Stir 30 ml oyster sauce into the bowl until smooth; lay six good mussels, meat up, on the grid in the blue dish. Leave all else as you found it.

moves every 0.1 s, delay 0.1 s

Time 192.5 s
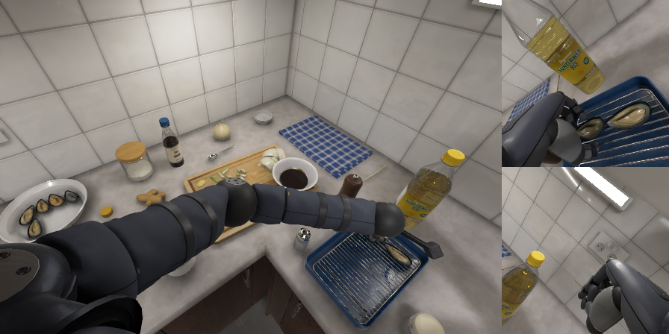C546 R630584317524591532556460573000t521544580i517548625m506544574r490540566l478539560e635559208 L588654334500600505433503426029t515483624i515423626m506456572r490459563l479462557e491595319 E525546

Lm500500501
Lr500500501
Lm500500501l500499501
L500496500
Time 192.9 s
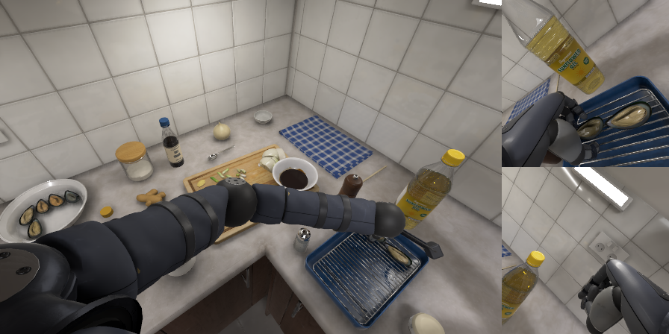C546 R630584317524591532556460573000t521544580i517548625m506544574r490540566l478539560e635559208 L588654334500600505433503426029t515484624i515423626m506456574r490459565l479462559e491595319 E525546

L500488500
L499477500e497487509
L496467498e497477515
L489462493e491477518
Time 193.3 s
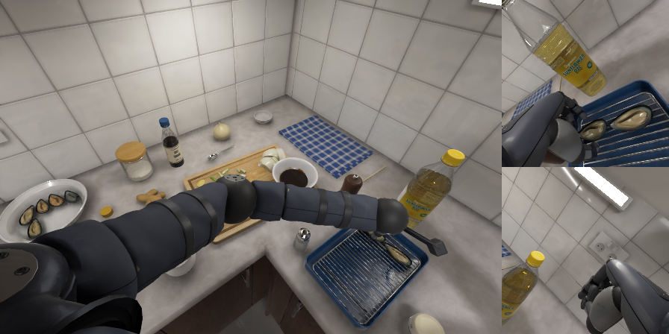C546 R630584317524591532556460573000t521544580i517548625m506544574r490540566l478539560e635559208 L588649334500600505433503426029t515484624i515423626m506457574r490460566l478461559e490593320 E525546

L478464485e482486518
L468469479e476492517
L463473476
L463476476
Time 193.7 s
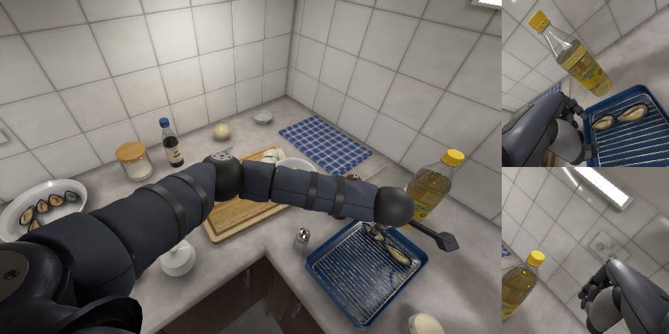C546 R630584317524591532556460573000t521544580i517548625m506544574r490540566l478539560e635559208 L579634329500600505433504426029t515484624i515423626m506457574r490460566l478461559e484586328 E525546

L466479477
L474485482
L487493491
hold
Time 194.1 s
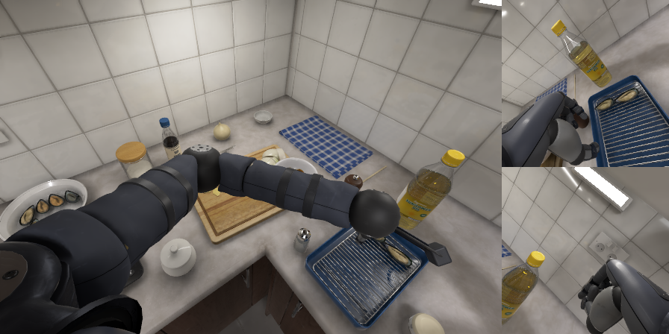C546 R631584317524591532556460573000t521544580i517548625m506544574r490540566l478539560e635559208 L566625320500600505433504426029t515484624i515423626m506457574r490460566l478461559e475585332 E525546

L500500500
hold
Le500504498
Le499518492
